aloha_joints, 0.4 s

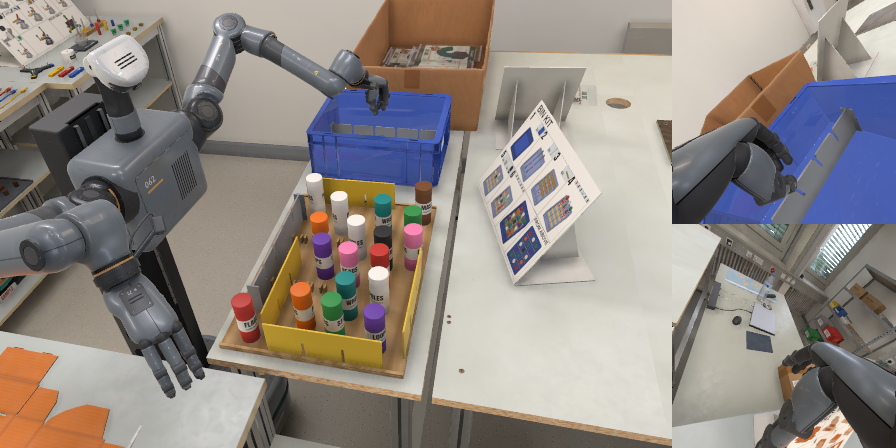R joints 77 119 -58 96 -86 78 -149, 482 -479 1228, -1 1 -100, 87 -49 -1, 96, tips 17 -13 122, 29 106 123, 6 107 125, -18 107 121. L joints 41 122 -55 119 66 -71 100, 458 597 1080, 2 9 -100, -29 -95 -10, 14, tips 17 -31 123, 25 -62 125, 6 -62 125, -13 -40 67. Torso joints 652. Camera 957 -864 1895, -33 70 -63, 93 36 -8
[0.720, 2.133, -0.961, 2.069, 1.159, -1.246, 1.743, 0.15, 0.017, -0.031, 0.123, 0.025, -0.062, 0.125, 0.006, -0.062, 0.125, -0.013, -0.040, 0.067, 1.350, 2.072, -1.010, 1.681, -1.494, 1.359, -2.608, 1.00, 0.017, -0.013, 0.122, 0.029, 0.106, 0.123, 0.006, 0.107, 0.125, -0.018, 0.107, 0.121, 0.652]

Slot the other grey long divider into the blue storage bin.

[0.795, 2.299, -1.018, 2.204, 1.234, -0.886, 1.328, 0.15, 0.017, -0.031, 0.123, 0.025, -0.062, 0.125, 0.006, -0.062, 0.125, -0.013, -0.040, 0.066, 1.349, 2.072, -1.010, 1.680, -1.493, 1.358, -2.608, 1.00, 0.017, -0.013, 0.122, 0.029, 0.106, 0.124, 0.006, 0.107, 0.125, -0.018, 0.107, 0.121, 0.652]
